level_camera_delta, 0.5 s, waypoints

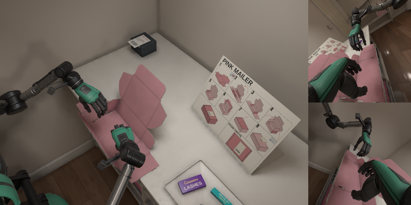R -160 912 597, -10 93 35, -39 -36 85, 57, tips 15 11 124, 21 82 125, 4 85 125, -12 83 121, -27 85 109. L -280 900 748, 12 99 -7, -84 14 52, 49, tips 15 -15 124, 21 -79 125, 4 -79 125, -12 -80 121, -28 -81 110. Base. Camera 1820, -2 75 66, 100 2 0

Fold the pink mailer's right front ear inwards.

R486511448528518512492t500503500i500497500m500496500r500498500l500498500 L542542512516531505502t500500500i500500500m500499500r500499500l500499500 B500500500
